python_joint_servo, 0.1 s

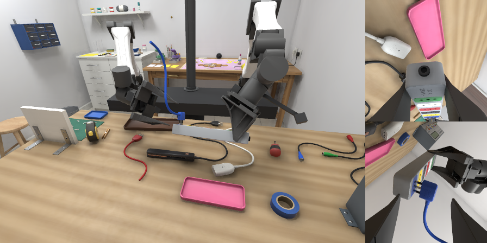R joints 20 29 120 -53 47 49, 477 4 963, 45 89 -8, -52 33 79, 72. L joints 4 27 86 41 59 -100, 555 211 941, 33 -55 -77, 83 -21 51, 45. Camera 978 141 1227, -85 -17 -50, -17 98 -4
right.servo_j([0.356, 0.507, 2.100, -0.932, 0.822, 0.847])
right.gripper.move(0.072)
left.servo_j([0.076, 0.466, 1.507, 0.716, 1.025, -1.748])
left.gripper.move(0.045)

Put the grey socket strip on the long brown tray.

right.servo_j([0.309, 0.650, 2.004, -1.072, 0.659, 0.972])
right.gripper.move(0.075)
left.gripper.move(0.034)
